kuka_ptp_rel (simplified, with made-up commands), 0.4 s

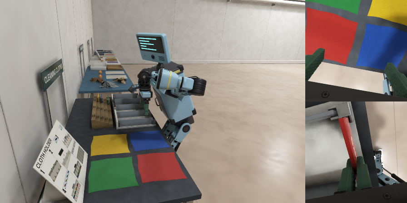R joints 121 133 -108 137 -102 87 -85, 158 -514 76, 0 0 -100, -100 -1 0, 5. L joints 47 110 -8 112 114 -99 18, 329 500 311, 0 0 -100, 0 -100 0, 110. Torso joints 443. Base. Camera 547 1519 743, -24 -91 -34, -97 24 4

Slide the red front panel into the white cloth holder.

R: PTP_REL {A1 -0.12, A2 -0.12, A3 -0.62, A4 -0.27, A5 -0.43, A6 -0.59, A7 -0.05}
R: GRIP(0.4)
L: PTP_REL {A1 -0.05, A2 0.00, A3 0.05, A4 0.00, A5 0.00, A6 0.00, A7 0.02}
